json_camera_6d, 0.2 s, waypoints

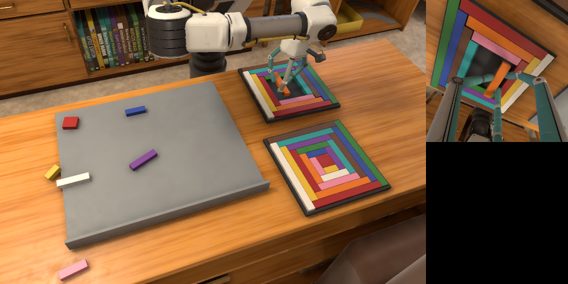R 217 -186 1099, -8 52 85, -95 21 -21, 30, tips 0 -14 200, 21 14 201, -20 14 200. Base. Camera 776, 4 -63 -78
{"arm": {"position": [0.217, -0.186, 1.099], "rotation": [0.290, 0.828, -0.479, -0.954, 0.210, -0.214], "gripper": 0.030, "thumb": [0.000, -0.014, 0.200], "index": [0.021, 0.014, 0.201], "middle": [-0.020, 0.014, 0.200]}, "base": [0.000, 0.000, 0.000]}

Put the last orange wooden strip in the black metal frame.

{"arm": {"position": [0.217, -0.181, 1.105], "rotation": [0.286, 0.844, -0.454, -0.954, 0.208, -0.215], "gripper": 0.014, "thumb": [0.000, -0.007, 0.198], "index": [0.022, 0.009, 0.200], "middle": [-0.019, 0.009, 0.199]}, "base": [0.000, 0.000, 0.000]}
